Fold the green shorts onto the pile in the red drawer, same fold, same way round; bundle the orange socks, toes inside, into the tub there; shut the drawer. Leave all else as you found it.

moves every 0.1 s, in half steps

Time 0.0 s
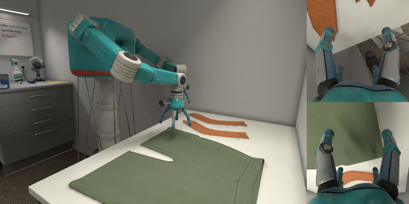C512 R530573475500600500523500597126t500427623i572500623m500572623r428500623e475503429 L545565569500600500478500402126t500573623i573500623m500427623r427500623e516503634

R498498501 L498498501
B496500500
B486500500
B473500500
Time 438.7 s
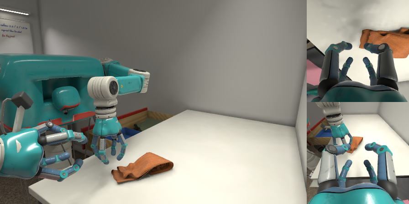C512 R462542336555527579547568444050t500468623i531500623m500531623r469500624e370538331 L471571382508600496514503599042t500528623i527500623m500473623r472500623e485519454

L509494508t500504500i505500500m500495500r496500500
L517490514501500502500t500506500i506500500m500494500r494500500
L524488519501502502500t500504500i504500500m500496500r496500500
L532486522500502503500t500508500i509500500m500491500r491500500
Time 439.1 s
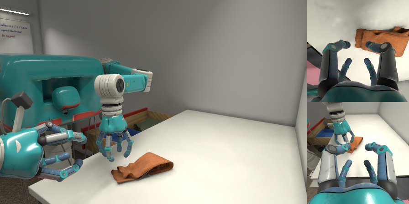C512 R462542336555527579547568444050t500468623i531500623m500531623r469500624e370538331 L475569385507600496515503599052t500533623i532500623m500467623r467500623e488518457

L536486524501502504500t500504500i505500500m500496500r496500500
L538488526503502503500t500511500i512500500m500489500r489500500e525492526
L538490526503502503500t500503500i504500500m500496500r496500500e524490525
L539492527t500510500i511500500m500489500r489500500
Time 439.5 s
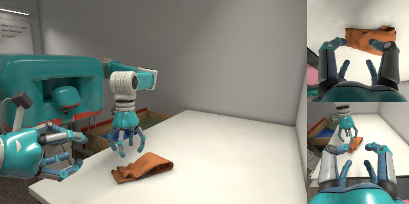C512 R462542336555527579547568444050t500468623i531500623m500531623r469500624e370538331 L484567391504600498516502599069t500541623i541500623m500459623r459500624e493517462

L539494527501502502500t500503500i503500500m500496500r496500500
L538496526501504502500t500511500i511500500m500489500r489500500
L538498526503502503500t500503500i503500500m500496500r496500500
L538500526t500510500i511500500m500489500r489500500
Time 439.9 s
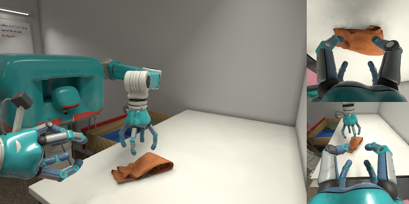C512 R462542336555527579547568444050t500468623i531500623m500531623r469500624e370538331 L492567396502600499518501598085t500549623i549500624m500451623r451500624e498517468

L539502524501500502500t500503500i504500499m500496499r496500499
L539502524501502502500t500511500i511500499m500489499r489500499
L538504526t500505501i503500500m500497500r497500500
L534504524t500511500i511500500m500490500r490500500
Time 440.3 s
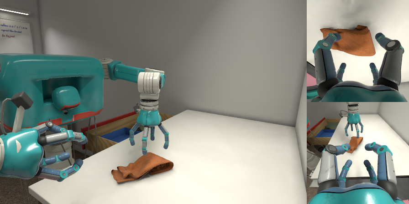C512 R462542336555527579547568444050t500468623i531500623m500531623r469500624e370538331 L501568401501600500519500598103t500559624i557500623m500442623r442500623e501518473

L530504519501500502500t500504500i501500500m500499500r499500500
L522502513t500507500i508500500m500492500r492500500
L513502510t500508500i512500500m500488500r488500500
hold
